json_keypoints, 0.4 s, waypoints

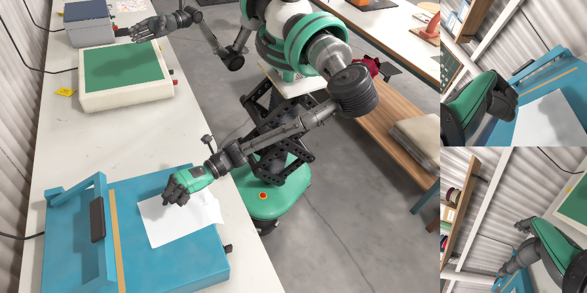R 534 -76 382, 53 84 9, 84 -51 -18, 96, tips 15 -12 123, 21 106 124, 4 106 125, -13 107 122, -28 104 102. L 601 475 162, 62 18 -76, -74 -17 -65, 0, tips 26 -48 82, 16 -54 126, 6 -44 80, -10 -40 73, -24 -38 66. Camera 616 929 844, -23 -65 -73, -95 32 1
{"right": {"points": [470.3, -177.5, 370.5, 485.1, -46.8, 392.3, 582.7, -105.9, 370.9], "thumb": [14.9, -12.0, 123.1], "index": [21.1, 105.6, 124.2], "middle": [3.9, 106.3, 125.3], "ring": [-12.6, 106.7, 121.6], "little": [-28.1, 104.4, 102.2]}, "left": {"points": [526.2, 453.3, 253.5, 593.3, 472.8, 155.4, 608.2, 476.2, 168.3], "thumb": [25.6, -48.5, 82.2], "index": [16.4, -54.2, 126.4], "middle": [5.8, -44.0, 80.2], "ring": [-10.5, -40.0, 72.7], "little": [-23.9, -38.1, 65.6]}}

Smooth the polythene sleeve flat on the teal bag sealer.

{"right": {"points": [470.3, -177.5, 370.4, 485.2, -46.8, 392.2, 582.7, -105.9, 370.9]}, "left": {"points": [531.6, 451.4, 237.6, 591.0, 467.6, 134.1, 606.9, 470.9, 145.7], "thumb": [21.5, -44.6, 81.0], "index": [17.6, -48.1, 124.1], "middle": [5.9, -43.7, 74.5], "ring": [-10.4, -39.8, 66.0], "little": [-22.4, -39.1, 59.8]}}
